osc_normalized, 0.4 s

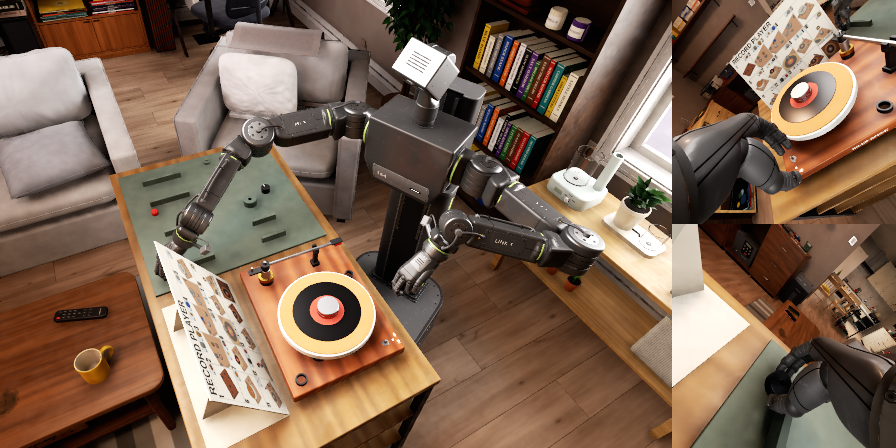R 698 -384 23, 0 0 -100, 90 -44 0, 28, tips 13 20 104, 20 60 105, 5 60 105, -8 35 48, -18 35 43. L 434 198 177, 1 0 -100, -94 35 -1, 29, tips 12 -19 104, 20 -61 105, 5 -60 105, -8 -34 55, -18 -32 50. Base. Camera 1087 385 1067, -58 -36 -73, -58 81 6

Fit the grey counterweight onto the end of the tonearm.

[-0.143, 0.173, 0.282, -0.002, -0.007, 0.127, 0.67, 0.000, 0.000, 0.000, 0.000, 0.000, 0.000, 0.000, 0.000, 0.000, 0.000, 0.000, 0.000, 0.000, 0.000, 0.000, 0.000, 0.000, 0.000, 0.000, 0.000, 0.000, 0.28, 0.000, 0.000, 0.000, 0.000, 0.000, 0.000, 0.000, 0.000, 0.000, 0.000, 0.000, 0.000, 0.000, 0.000, 0.000, 0.000, 0.000, 0.000]
